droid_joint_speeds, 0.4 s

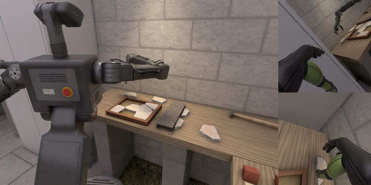R joints 75 49 -74 98 77 -58 7, 539 -164 163, 0 2 -100, 75 66 1, 62, tips 15 10 125, 24 88 126, 7 87 125, -10 40 65, -21 39 58. L joints -12 54 60 103 119 -101 -47, 301 440 283, 28 -38 -88, -51 72 -47, 96, tips 15 12 123, 21 -106 124, 4 -106 125, -13 -107 122, -28 -104 102. Torso joints 427. Base. Camera -665 -415 603, 91 10 -41, 10 -100 -2

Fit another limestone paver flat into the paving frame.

[0.04, -0.14, -0.14, -0.08, -0.76, -0.24, 1.28, 0.24, 0.000, 0.000, 0.000, 0.000, 0.000, 0.000, 0.000, 0.000, 0.000, 0.000, 0.000, 0.000, 0.000, 0.000, 0.000, 0.00, 0.00, 0.00, 0.00, 0.00, 0.00, 0.00, 0.00, 0.000, 0.000, 0.000, 0.000, 0.000, 0.000, 0.000, 0.000, 0.000, 0.000, 0.000, 0.000, 0.000, 0.000, 0.000, 0.000, 0.000, 0.000, 0.000]
